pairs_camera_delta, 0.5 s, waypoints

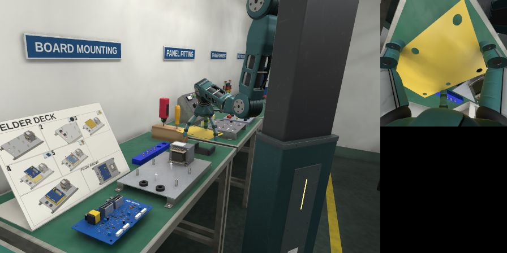R 60 37 1282, -6 97 24, -23 22 -95, 148, tips 0 -88 150, 71 41 152, -76 44 149. Base. Camera 1270, 6 -96 -27

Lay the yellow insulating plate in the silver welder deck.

position x=-29 y=-18 z=-86 rotation rx=+0.0 ry=-4.3 rz=-1.1 grip=-7 thumb thumb_x=-2 thumb_y=+10 thumb_z=+4 index index_x=-2 index_y=-2 index_z=+1 middle middle_x=+9 middle_y=-12 middle_z=+4
